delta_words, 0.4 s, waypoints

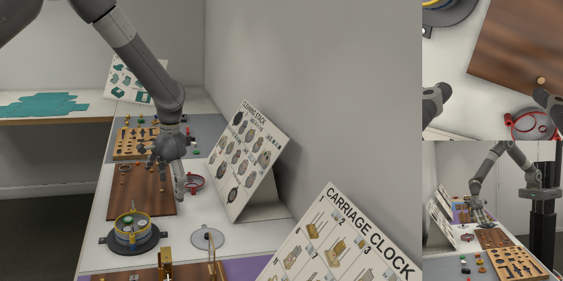R -113 530 925, 0 100 -1, -49 0 87, 107, tips 0 -66 176, 30 125 157, 0 64 178, -30 124 158. Base. Camera 613, 1 38 92, 100 -2 0

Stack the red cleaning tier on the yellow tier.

R right 56 down 25 away 138 ccw 20 open 2t500499500i500500500m500501500r500501499 B500500500
